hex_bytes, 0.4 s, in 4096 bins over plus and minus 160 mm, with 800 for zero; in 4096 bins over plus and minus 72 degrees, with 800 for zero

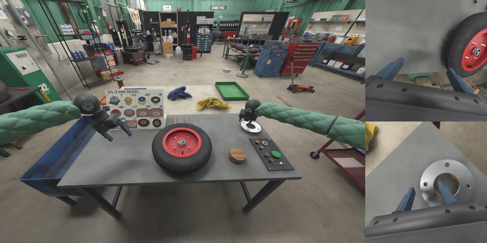R 487 599 740, 20 90 39, 89 0 -46, 58. L -326 460 441, 34 94 1, 94 -34 -1, 110. Base. Camera 1429, 0 63 77, 100 0 0

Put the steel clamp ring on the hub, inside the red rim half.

7A68048A87FF7FD7FED53800800800800800800000800800800
